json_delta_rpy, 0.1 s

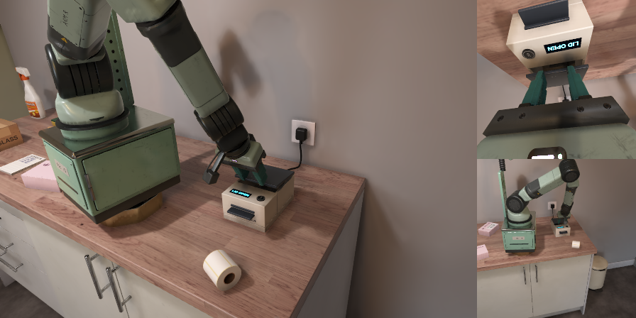R 300 191 115, -10 51 -85, -98 -19 0, 40. Camera 760 -316 513, -63 63 -46, 72 69 -5

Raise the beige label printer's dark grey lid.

{"arm": {"position": {"x": -1.7, "y": 7.3, "z": 15.9}, "rotation": {"roll": -3.1, "pitch": -0.4, "yaw": -0.4}, "grip": 0.38}}
